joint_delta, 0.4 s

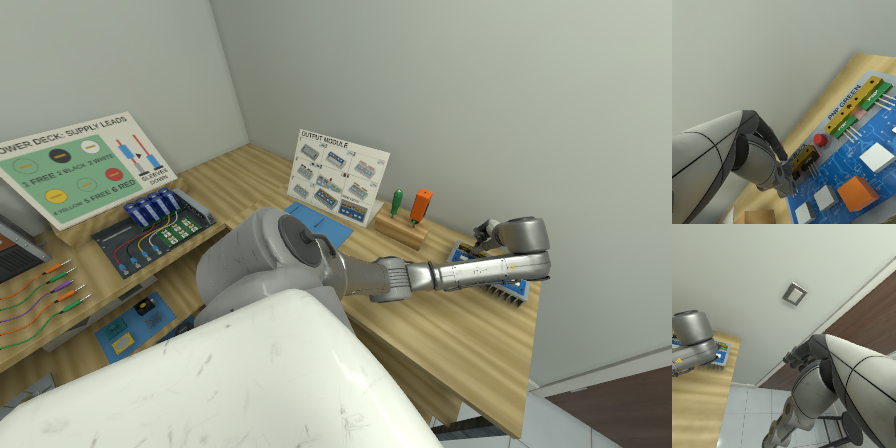R joints 95 49 -59 109 -108 97 -104, 560 -48 405, 0 0 -100, 100 0 0, 104, tips 9 -10 133, 25 112 135, 7 113 135, -11 113 131. L joints 37 12 -20 77 -17 -94 39, 724 288 77, -13 33 -94, -90 -43 -2, 0, tips 18 -40 122, 19 -62 124, 7 -47 79, -11 -44 70. Torso joints 757. Base. Head 63 45. Camera 94 73 659, 32 63 -70, 89 -46 0

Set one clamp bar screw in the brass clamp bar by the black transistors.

L498502497496503506505500t500500499i500500499m500499500r500500500 B500500500
